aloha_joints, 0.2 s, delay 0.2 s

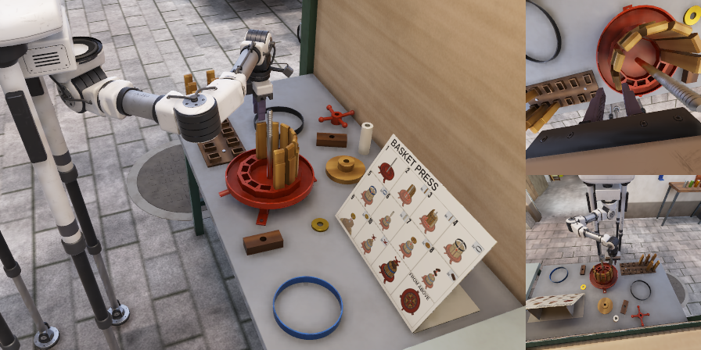R joints 56 94 -86 111 95 -92 56, 703 -5 979, 0 0 -100, -1 -100 0, 30. Torso joints 677. Base. Camera 292 -1204 1798, 25 72 -64, 94 -34 -1
[0.985, 1.643, -1.504, 1.943, 1.661, -1.604, 0.972, 0.27, 0.677, 0.000, 0.000, 0.000]

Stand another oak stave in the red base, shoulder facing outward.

[0.837, 1.652, -1.506, 2.030, 1.672, -1.591, 1.207, 0.27, 0.681, 0.000, 0.000, 0.000]
